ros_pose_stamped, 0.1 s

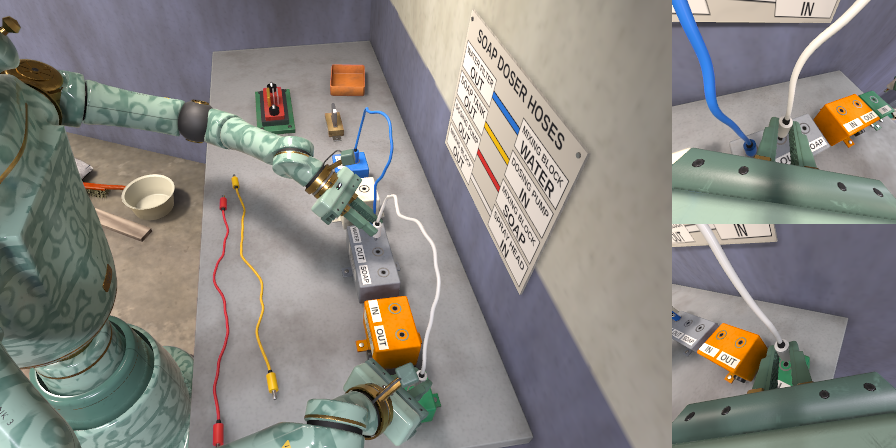R 700 -332 970, 70 45 -55, 54 -84 1, 16. L 695 -4 982, 70 -46 -55, -56 -83 -2, 16. Base. Camera 524 -644 1690, 10 68 -73, 99 -15 0
right_pose: {position: {x: 0.6999, y: -0.3324, z: 0.9704}, orientation: {x: -0.844, y: -0.252, z: -0.456, w: 0.131}}
right_gripper: {position: 0.0161}
left_pose: {position: {x: 0.6954, y: -0.0038, z: 0.9816}, orientation: {x: 0.841, y: -0.264, z: 0.455, w: 0.129}}
left_gripper: {position: 0.0162}
base: {forward: 0.0000, left: 0.0000, turn_left: 0.000}

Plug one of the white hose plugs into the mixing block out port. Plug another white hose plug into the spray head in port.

right_pose: {position: {x: 0.7071, y: -0.3296, z: 0.9685}, orientation: {x: -0.843, y: -0.247, z: -0.459, w: 0.136}}
right_gripper: {position: 0.0000}
left_pose: {position: {x: 0.7086, y: -0.0069, z: 0.9747}, orientation: {x: 0.840, y: -0.253, z: 0.461, w: 0.132}}
left_gripper: {position: 0.0000}
base: {forward: -0.0001, left: -0.0001, turn_left: 0.000}
